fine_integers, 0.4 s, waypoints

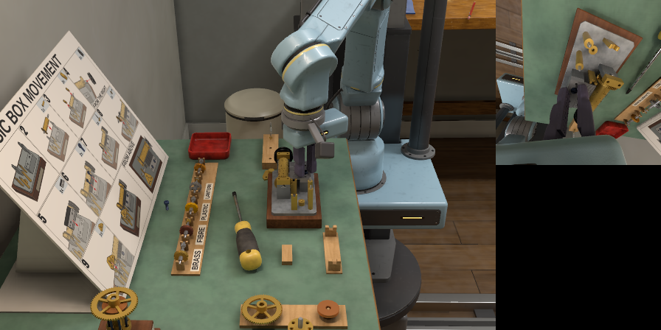R 520 -142 67, 0 0 -100, 53 -85 0, 13. Base. Camera 1441 -172 641, -85 -6 -52, -5 100 -4
52024,-14228,6748,30163,8664,-82,1280,0,0,0

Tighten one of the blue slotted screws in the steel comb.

52331,-13827,6732,23764,20556,-55,1281,-2,9,2
